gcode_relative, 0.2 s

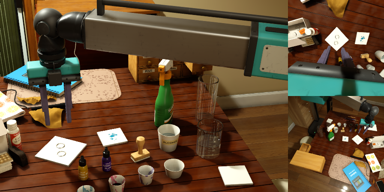R 419 783 126, 0 0 -100, 6 -100 0, 45. Camera -578 764 750, 85 -18 -49, -20 -98 2

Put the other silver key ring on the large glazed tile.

G91 G1 X0.8 Y0.1 Z8.6
